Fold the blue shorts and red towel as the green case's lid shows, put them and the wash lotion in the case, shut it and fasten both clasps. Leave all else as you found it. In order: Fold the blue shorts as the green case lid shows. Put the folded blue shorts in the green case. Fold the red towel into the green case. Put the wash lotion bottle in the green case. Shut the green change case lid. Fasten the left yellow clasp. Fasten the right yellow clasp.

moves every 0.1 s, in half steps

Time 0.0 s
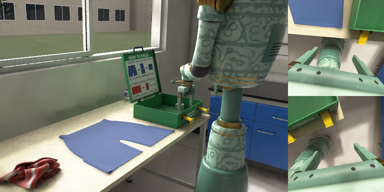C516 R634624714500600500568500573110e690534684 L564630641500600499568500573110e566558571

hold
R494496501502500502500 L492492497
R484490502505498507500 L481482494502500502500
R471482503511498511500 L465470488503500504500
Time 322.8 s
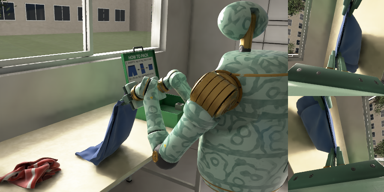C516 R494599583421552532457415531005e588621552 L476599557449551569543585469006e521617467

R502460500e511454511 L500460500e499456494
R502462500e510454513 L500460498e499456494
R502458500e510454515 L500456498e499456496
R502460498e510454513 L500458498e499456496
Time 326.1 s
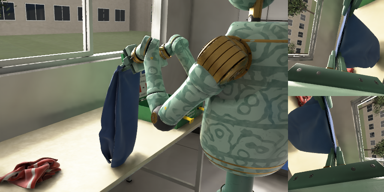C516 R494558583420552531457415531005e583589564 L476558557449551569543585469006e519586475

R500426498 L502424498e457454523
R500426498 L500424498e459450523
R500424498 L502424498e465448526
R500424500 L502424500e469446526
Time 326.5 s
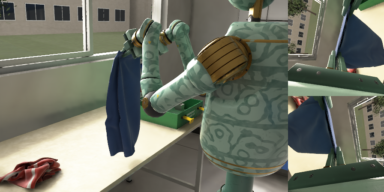C516 R494542583420552531457415531005e572580564 L476542557448551569543585469006e511576480

R500426500 L502424500e469442522
R500426498 L502424498e473440521
R500426496 L502426498e474440519
R502440498 L502440498e474448511
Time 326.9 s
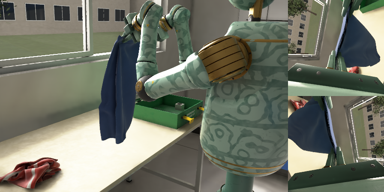C516 R494527582420552531457415531005e562569563 L476526557448551569543585469006e505563485

R502456498 L502456498e483464508
R502476500 L502476498
hold
hold
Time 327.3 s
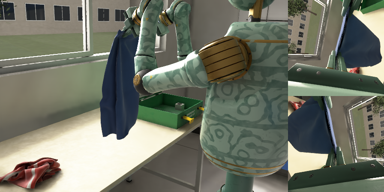C516 R494523583421552531457415531005e558564562 L476522557448551569543585469006e503558486

hold
hold
hold
R500498498
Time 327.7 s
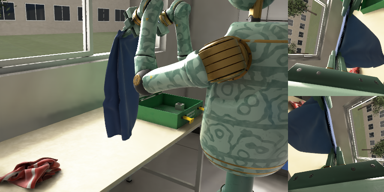C516 R494523582420552531457415531005e558564562 L476523557448551569543585469006e503558486

hold
hold
hold
hold
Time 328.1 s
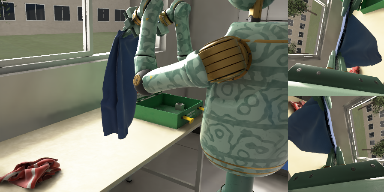C516 R494523582421552531457415531005e558564562 L476523557448551569543585469006e503558486

hold
hold
hold
B501497500
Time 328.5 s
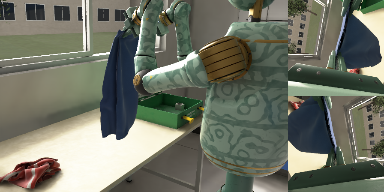C516 R494523582421552531457415531005e558564562 L476523557448551569543585469006e503558486

B502493500
R504500502498500500500 B503488500
R504500502 L503498504 B504482500
B505476500
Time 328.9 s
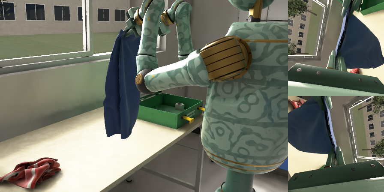C516 R496523588421552531457416531005e560564566 L479522563448551569543585469006e505558491

B506472500
B508467500
B509462500
B510458500
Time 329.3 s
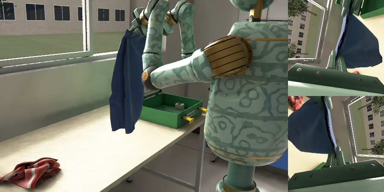C516 R502523602421552531457416531005e565564579 L485522577448551569543585469006e510558504

B511454500
B512449500
B513446500
B513443500
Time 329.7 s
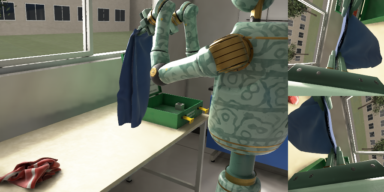C516 R511523623421552531457415531005e573564600 L493522598448551569543585469006e518558524

B514440500
B515438500
B515436500
B515434500
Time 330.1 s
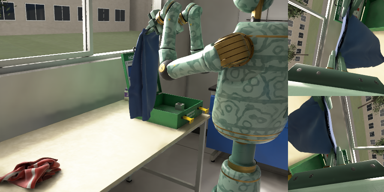C516 R521523649421552531457416531005e584564625 L504523624448551569543585469006e529558549

B516433500
B516432500
B516432500
B516432500
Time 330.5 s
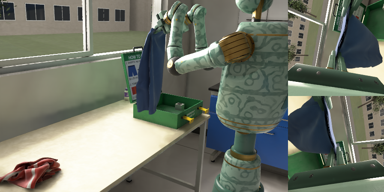C516 R533523676421552531457416531005e595564652 L515522651448551569543585469006e540558577

B516433500
B516434500
B515435500
B515437500
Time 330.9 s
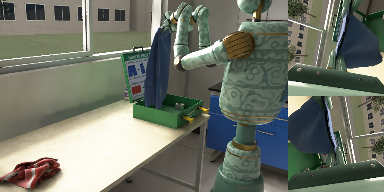C516 R544523703421552531457416531005e606564679 L526523678448551569543585469006e551558604

B514439500
B514441500
B513445500
B512448500
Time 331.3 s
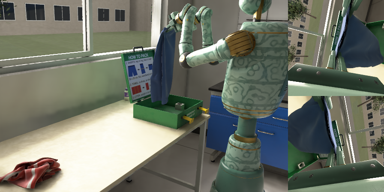C516 R553523727421552531457416531005e616564703 L536523702448551569543585469006e561558628

B511452500
B510456500
B509461500
B509465500
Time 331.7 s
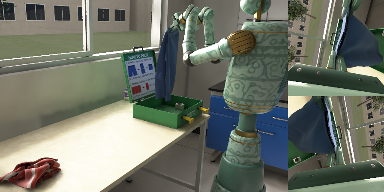C516 R561523744421552531457416531005e623564721 L543522719448551569543585469006e568558646

B508469500
B506475500
B504480500
B503485500
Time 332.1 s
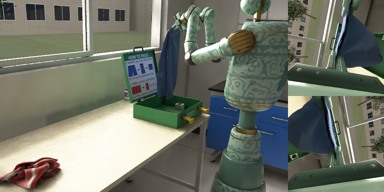C516 R564523754421552531457416531005e628564732 L547523729448551569543585469006e573558656

B502490500
hold
hold
hold
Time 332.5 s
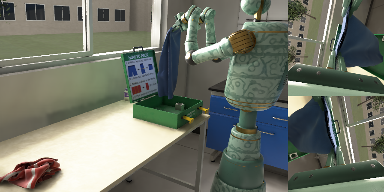C516 R565523755421552531457416531005e629564734 L547523730448551569543585469006e574558659

hold
hold
hold
hold
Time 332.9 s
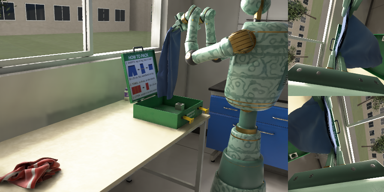C516 R565523755421552531457416531005e629564734 L548522730448551569543585469006e574558659

hold
R502498496 L502498496
R509500493 L509498493
R516500486498500498500 L516500486500500498500e498502498
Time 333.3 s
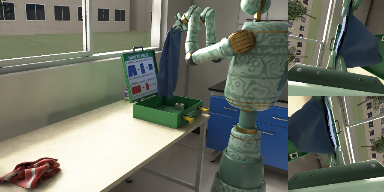C516 R566523754421552531457415531005e629564734 L548523729448551569543585469006e574558659

R525500477e487502472 L525500477498500498500e497502496
R530496469498500498500e494500487 L530500469496500498500e498502498
R530494469e531488572 L532500470497500496500e502502500
R529498475499500496500e559472624 L529500475e504502502
